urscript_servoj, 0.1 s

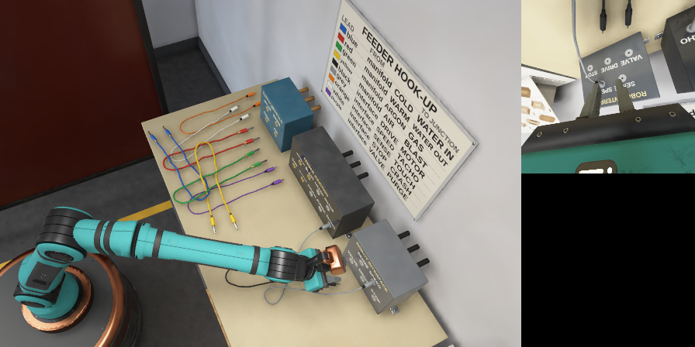R joints 44 25 76 21 32 -27, 818 -662 156, 67 -37 -65, 49 87 0, 26. Camera 374 -826 1352, 34 40 -85, 79 -62 3
servoj([0.7613, 0.4300, 1.3261, 0.3694, 0.5586, -0.4774])
rq_move(194)

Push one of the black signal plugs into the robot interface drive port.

servoj([0.7048, 0.3595, 1.4738, 0.0186, 0.4318, -0.0175])
